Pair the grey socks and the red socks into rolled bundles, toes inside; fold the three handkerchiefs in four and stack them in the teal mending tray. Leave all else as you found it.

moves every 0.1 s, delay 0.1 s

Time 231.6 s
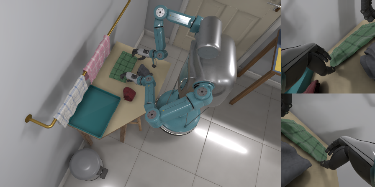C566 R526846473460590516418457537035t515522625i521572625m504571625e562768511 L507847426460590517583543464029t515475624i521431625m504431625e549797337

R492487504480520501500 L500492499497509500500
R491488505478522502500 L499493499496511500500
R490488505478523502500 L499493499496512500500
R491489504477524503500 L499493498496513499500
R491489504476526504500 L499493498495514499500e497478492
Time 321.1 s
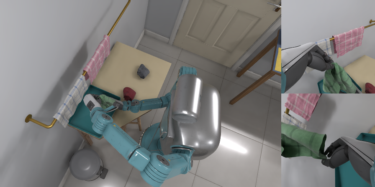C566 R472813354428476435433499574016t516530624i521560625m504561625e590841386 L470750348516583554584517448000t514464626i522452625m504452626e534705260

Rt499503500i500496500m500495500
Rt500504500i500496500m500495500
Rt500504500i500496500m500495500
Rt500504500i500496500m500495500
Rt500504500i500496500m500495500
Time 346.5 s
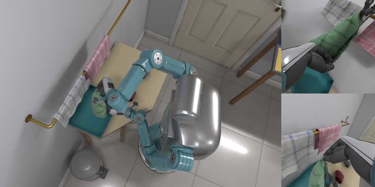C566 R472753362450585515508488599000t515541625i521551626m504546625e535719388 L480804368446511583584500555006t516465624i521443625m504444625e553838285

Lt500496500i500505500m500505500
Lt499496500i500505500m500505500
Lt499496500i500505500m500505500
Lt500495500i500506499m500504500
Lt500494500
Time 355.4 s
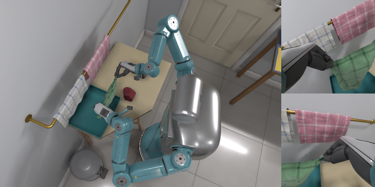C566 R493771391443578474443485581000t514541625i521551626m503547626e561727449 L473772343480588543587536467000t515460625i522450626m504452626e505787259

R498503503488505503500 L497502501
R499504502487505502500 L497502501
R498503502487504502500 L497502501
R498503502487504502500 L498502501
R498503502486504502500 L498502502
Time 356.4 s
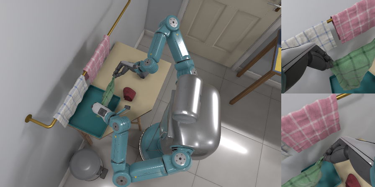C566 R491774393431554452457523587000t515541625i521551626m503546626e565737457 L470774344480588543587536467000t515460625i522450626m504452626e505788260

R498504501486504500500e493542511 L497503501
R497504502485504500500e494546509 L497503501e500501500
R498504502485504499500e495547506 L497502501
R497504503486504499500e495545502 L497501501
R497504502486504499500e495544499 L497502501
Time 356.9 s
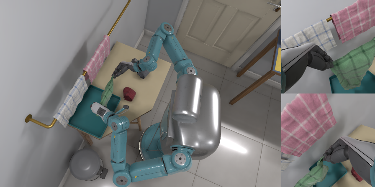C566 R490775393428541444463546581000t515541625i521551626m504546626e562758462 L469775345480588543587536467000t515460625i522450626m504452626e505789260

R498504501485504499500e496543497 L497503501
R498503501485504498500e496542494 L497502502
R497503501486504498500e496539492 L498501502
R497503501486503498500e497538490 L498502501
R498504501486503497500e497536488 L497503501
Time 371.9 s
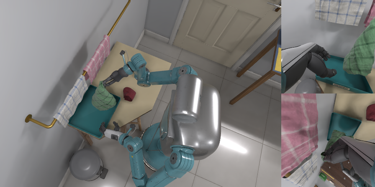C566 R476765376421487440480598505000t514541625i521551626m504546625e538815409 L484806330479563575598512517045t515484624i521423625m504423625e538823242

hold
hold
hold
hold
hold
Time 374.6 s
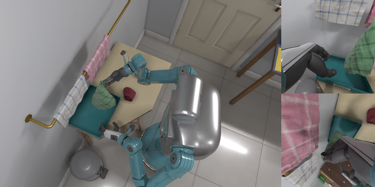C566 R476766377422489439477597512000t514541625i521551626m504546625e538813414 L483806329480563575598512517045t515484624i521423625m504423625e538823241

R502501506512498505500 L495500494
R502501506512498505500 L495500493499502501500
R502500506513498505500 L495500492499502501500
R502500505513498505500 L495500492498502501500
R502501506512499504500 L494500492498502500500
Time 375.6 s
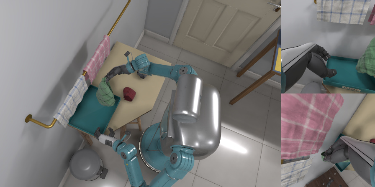C566 R479767383426508433461576551000t514541625i521551626m504546625e541808428 L477807321483568572598515509045t515484624i521423625m504423625e538816232

R502500506513497503500 L493500490498502501500
R502501505512497503500 L493500490498503501500
R502500505512498503500 L492499489498503501500
R502500505513497503500 L492499489498502501500
R502500506513497502500 L492500489498502501500
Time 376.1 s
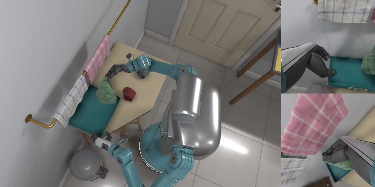C566 R480768386429520432455561565000t514542625i521551626m504546625e543805434 L474807316486570570599517504045t515484624i521423625m504423625e539812227

R502500506512497502500e503490513 L492500490497502501500
R502500505512497502500e503489514 L492500489497503500500
R502500505513497502500e505486517 L492500489498503500500
R502500505513497502500e506483519 L492499489498502501500
R502500505512496501500e506485516 L493499489498502501500
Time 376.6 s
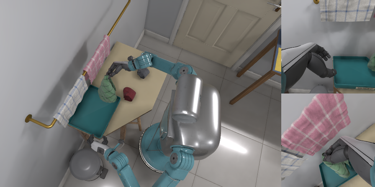C566 R481768389432533435449542575000t514542625i521551626m504546625e545799441 L469807310488573568598518498045t515484624i521423625m504423625e539807223

R502501505512496501500 L492500489497503501500
R502500505513496501500 L492500488497503501500
R502500505513496501500 L492500488498503501500
R502500505512497501500 L492499489498502501500
R502501505512497500500 L492499489498502501500
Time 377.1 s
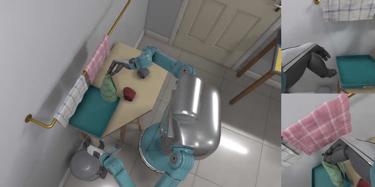C566 R483769391435547440443523579000t514542625i521551626m503546626e547793447 L465807304490575565598519493045t515484624i521423625m504423625e539803220

R502500505512496500500 L492500489498503501500
R502500504512496500500 L492500489497503501500
R501500504512496500500 L492500489497502501500
R501500505512495500500 L493500489498502501500
R502501505512495500500 L493500490498502501500
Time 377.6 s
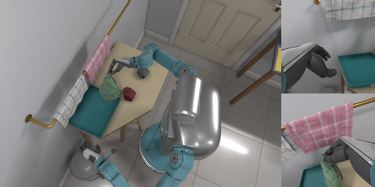C566 R484769394439559447438506578000t513542625i521551626m503547626e548789449 L461806298491578562597521488045t515484624i521423625m504423625e539799218

R502501504512495500500 L493499490498502501500
R501501503512495500500 L493500490498502501500e498492497
R500503501512495499500 L493500490498502501500
R500505500512494499500 L493500491498502500500
R498506498512493500500 L494500492498503500500
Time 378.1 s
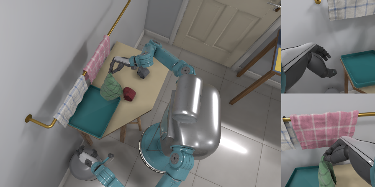C566 R485771396445571456431490572000t513542625i521551626m503547626e549786452 L457806293492580559596522483045t515484624i521423625m504423625e538796216

R497508496512492501500 L494500492498502501500
R496510494512491501500 L494500491498502501500
R496512492513491501500e502498502 L494500492
R495513491513491501500 L495500493499502500500
R495513490512490501500 L495500493498502501500
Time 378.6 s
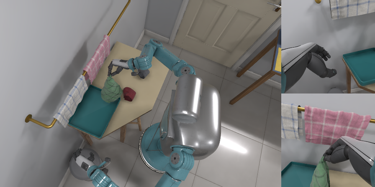C566 R483776394450580466422475557000t513542625i521550626m503547626e550785453 L454806288494582557595522479045t515484624i521423625m504423625e537795217

R495514490512490501500 L495500493
R495514490512490501500 L496500494499501500500
R495514489512490501500 L496500494499501500500
R495514489512490501500 L496499495499501501500
R495514489511489501500 L498499497499501500500
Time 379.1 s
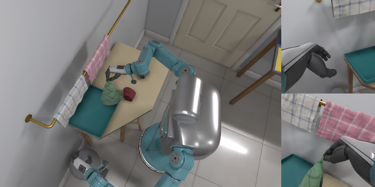C566 R481783389454586476414464535000t513542624i521550626m503547626e550786452 L451807285495583555594522475045t515484624i521423625m504423625e536795217

R494514489511489501500
R493514489510490501500
R493515487509490500500 L500501500
R491516485508490499500
R490517484507490499500
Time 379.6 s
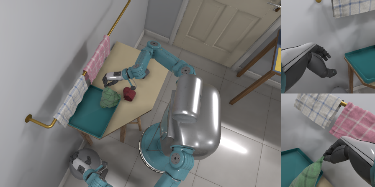C566 R477791384457589485410458511000t513542624i521550626m503547626e548788450 L451806284495584555594522474045t515484624i521423625m504423625e536794217

R488517483505490499500
R487518481504490498500
R487517480504490498500
R487518480504489498500e491501490
R486518480503489498500
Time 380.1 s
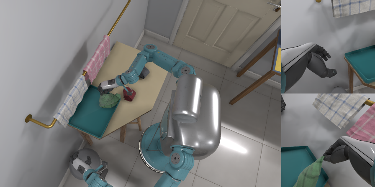C566 R471800374463592487408461490000t513542624i521550626m503547626e544791445 L451806284495584555594522474045t515484624i521423625m504423625e536794217

R486518481503490497500
R486518480503490497500
R486518480503489498500
R486518480503489499500
R486517480503490499500
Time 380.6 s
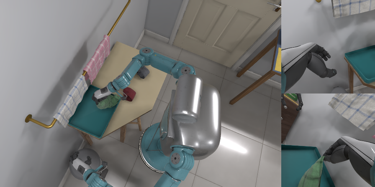C566 R464810364470594486410467470000t513543624i521550625m503548626e538791438 L451806284495584554594522474045t515484624i521423625m504423625e536794217

R487517479503491498500
R488516479503492498500
R488515480503492498500
R488514480502493499500
R489513479501494499500
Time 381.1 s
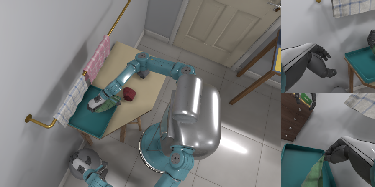C566 R457819353476596487416473454000t513543624i521550625m503548626e532792429 L451806284495584554594522474045t515484624i521423625m504423625e536794217

R490513479501494499500
R490512480501495498500
R489512480501495498500e490496478
R489512479502495499500e491495477
R490512479502495499500
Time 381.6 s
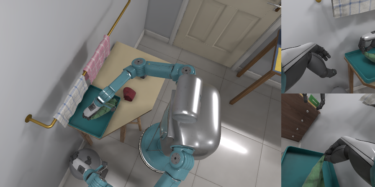C566 R451826343481597486420476445000t513543624i521550625m503548626e527792418 L451806284495584554594522474045t515484624i521423625m504423625e536794217

R490511479501495499500
R490512480501496499500
R490512479501496499500
R490512479501495498500
R490512479501495498500e496492466
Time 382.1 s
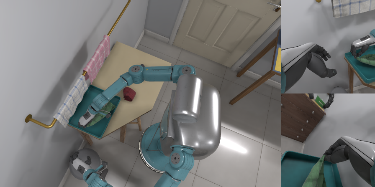C566 R445832332484598488425480437000t513543624i521550625m503548626e523790403 L451806284495584554594522474045t515484624i521423625m504423625e536794217

R490511481501496499500e497490466
R493506488501497500500e499492478
hold
hold
hold
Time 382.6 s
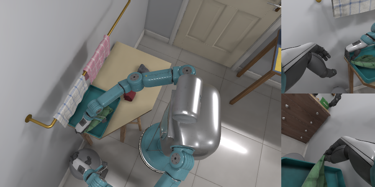C566 R441837324487598488429482432000t513543624i521550625m503548626e521787390 L451807284495584555594522474045t515484624i521423625m504423625e536794217

R500500500
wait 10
R500501499
R499504497498500502500
R499507494496500504500
R500506496497500504500
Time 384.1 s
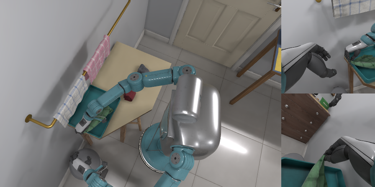C566 R441837324486598487429481433000t513543624i521550625m503548626e521788390 L451806284495584555594522474045t515484624i521423625m504423625e536794217

hold
hold
hold
Rm501496498
Rt503502498i500499499m500503499e499496500
Rt502487500i501513501m500514500
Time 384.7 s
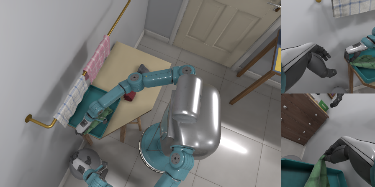C566 R441839323482597485429476433000t513543624i521550625m503548626e522790391 L451806284495584555594522474045t515484624i521423625m504423625e536794217

Rt503481501i500523500m499523500
Rt502476501m501524501
Rt500485500i500515499m501515499
R500500499i500506499
Ri500502500
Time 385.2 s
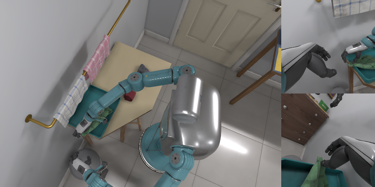C566 R441839323482597485429477433037t515521625i521572625m504573626e522789391 L451807284495584555594522474045t515484624i521423625m504423625e536794217

hold
hold
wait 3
Re498497502
hold
R500498501
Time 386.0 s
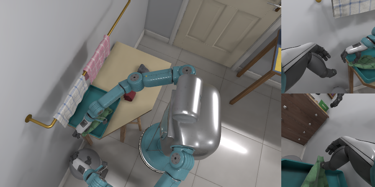C566 R441839322482597485429476433040t515519624i521574625m504574625e522788391 L451807284495584555594522474045t515484624i521423625m504423625e536794217

R501495501
R501492501499500500500
R502490501
R502488500499501501500
R503486501
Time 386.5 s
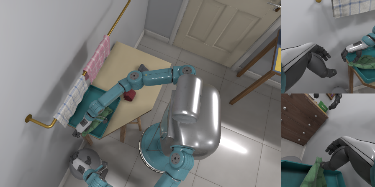C566 R441836323482597484430476433040t515519624i521574625m504574625e521787393 L451806284495584555594522474045t515484624i521423625m504423625e536794217

R504485503499501501500
R506484506499502501500
R508485510499503500500
R510486514500504500500
R511486518500506500500
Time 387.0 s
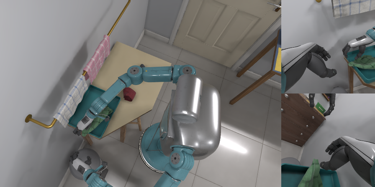C566 R444828325480596483428474436040t515519624i521574625m504574625e521784401 L451806284495584555594522474045t515484624i521423625m504423625e536795217

R512485520500507500500
R513485521500508500500
R513486521500508500500
R513487521500507499500
R513487521500507499500
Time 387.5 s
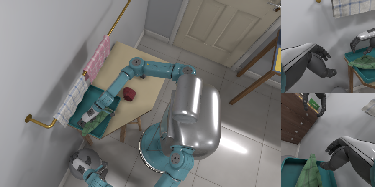C566 R451820335477596486420473446040t515519624i521574625m504574625e523783415 L451806284495584555594522474045t515484624i521423625m504423625e536795217

R513487522500508500500
R514490523500510500500
R514493524500511500500e508498520
R514495524500512501500e509498519
R514497525500513501500
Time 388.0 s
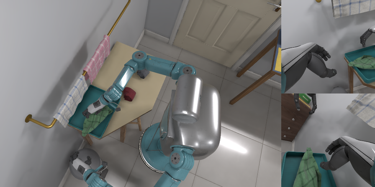C566 R458814347475596489412473460040t515519624i521574625m504574625e527782426 L451806284495584555594522474045t515484624i521423625m504423625e536795217

R515500526500514501500
R515501527500515501500
R514501527500515501500
R514500527500515501500
R515500527500515501500
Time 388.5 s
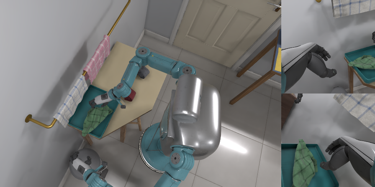C566 R466814361471595496406470484040t515519624i521574625m504574625e533784434 L451807284495584555594522474045t515484624i521423625m504423625e536794217

R515500527500515501500e508500512
R514500527500515501500
R514501527501515501500
R514501527501515501500
R514500527500515501500e506495509
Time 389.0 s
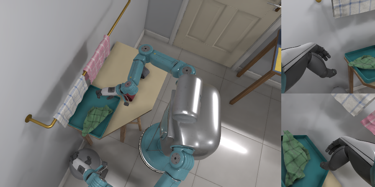C566 R474814376468595504406468510040t515519624i521574625m504574625e538785440 L451806284495584555594522474045t515484624i521423625m504423625e536794217

R514500527500515501500e506494509
R513500527501515501500e506498508
R513501524501513501500e506501506
R508500515501508500500
R503500506
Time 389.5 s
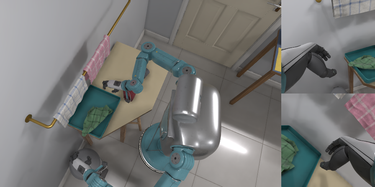C566 R481814390468594512412465534040t515519624i521574625m504574625e541785445 L451806284495584555594522474045t515484624i521423625m504423625e536794217

R500500501500501500500
hold
hold
R498502498500500499500t500506500i500494500m500495501 L499502502500502502500t500494500i500505500m500506500
R495503496500501498500t500511500i500489500m500490501 L498505504501505505500t500489500i500511500m500511500
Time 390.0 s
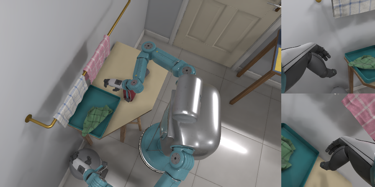C566 R482814391468594514414465537040t515519624i521574625m504574625e542785445 L451806284495584555594522474045t515484624i521423625m504423625e536794217

R492505495499502498500t500503500i500498500m500500501 L497507505501507506500t500497500i500502500m500501500
R491505495499502498500t501507499i500496499m500498499 L497508505501508506500t500493499i499504499m500502499
R491505495499502498500t500502500i500497500m500495499 L498508507501509507500t500499500i500503500m500504500
R491505494499502498500t500503500i500495500m500494500 L497509507501509507500t500497500m500505500
R490506493499502498500t500502500m500495500 L497510507501510508500t500498500m500505500
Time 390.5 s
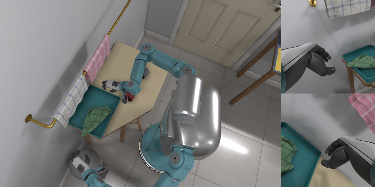C566 R478816389472595513413469539024t515528624i521566625m504568625e539786442 L450810287494582557587532464029t515475624i521431625m504430625e535798220

R489507493498502498500t500502500m500500499 L496511508502510508500t500501500i499500500m500501500
R488507493498502497500t500507499i500496499m500499499 L496512508502511509500t500497499i500502499m500502499
R488507493499502497500t500499500i500499500 L496512509501512509500t500500501i500501500m500501500
R487507492499503497500t500502499i500497499m500498500 L496512509501512509500t500500501
R487508492498503498500t500498501i500502501m500499501 L496511509501512510500t500497500i500502500m500501500
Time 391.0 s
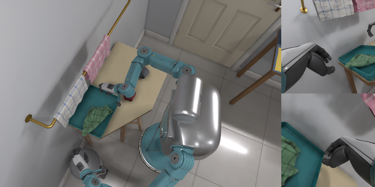C566 R473820386477597512414474543015t515533624i521561625m504564624e535787436 L448816291493579560573545449023t515473624i521434625m504435625e533805226

R487508492498503498500m500500501 L496512509501512510500t500498500i500501500m500499500
R488507493498502497500 L496512509501512510500m500499500
R488507493498502497500i500501500 L495512509502512510500i500499500
R487508492499503497500 L495513509501512510500
R487508492499503497500 L496512509501512509500
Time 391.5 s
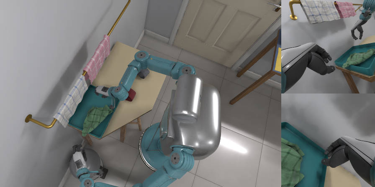C566 R466824382483598509415480549018t515530625i521563626m504563625e531789429 L446822296493576565551558437022t515472624i521435625m504434625e528810236

R488507493498502498500 L496512508501512509500
R489507494498502498500e494498489 L496511508501512509500
R489507493499502497500 L496510509501511509500
R489506493499502498500 L496510508501510508500
R490506493499502498500 L497510507501509507500
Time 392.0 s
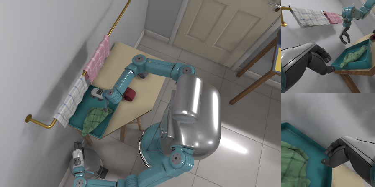C566 R460828378488599508416486553018t515530625i521563626m504563625e527789422 L444827301495573568526567430022t515472624i521435625m504434625e519808247

R491506495499502498500 L497509507501509507500
R491505495499502498500 L496508506500508506500
R492504496499502499500 L496507504500506505500
R494503497499501499500 L499505503500504504500e479470521
R497502498 L501502502500503502500e488479514
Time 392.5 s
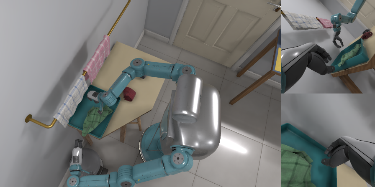C566 R455831375492600506418490556018t515530625i521563626m504563625e525789416 L442832304496571571507571430022t515472624i521435625m504434625e509798259

R499501499 Le495491505
hold
hold
hold
Le503505497
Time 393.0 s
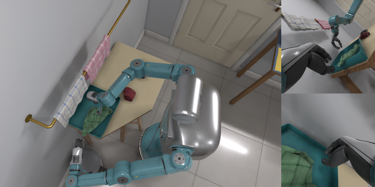C566 R454831374493600506418491556018t515530625i521563626m504563625e525789415 L442832305497571571504571429022t515472624i521435625m504434625e506793263

B500500499
L501501499500499500500 B501502498
R500499499 L502500499 B501503497
R500500498500499500500 L503501498500499500500 B501504496
R501500499 L504499499500499500500 B501505495
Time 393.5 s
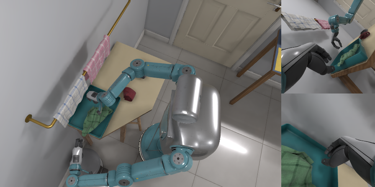C566 R454831375493600506418491557018t515530625i521563626m504563625e525789415 L442833305497571570504570429022t515472624i521435625m504434625e508798259

R502500500500499500500 L505500498500498500500 B502506493
R501500498500499500500 L505500497 B503506492
R501500498500498500500 L505500497500498500500 B503507492
R501501499500498500500 L506500498 B503508491
R502500498500498500500 L507500498501498500500 B503509490
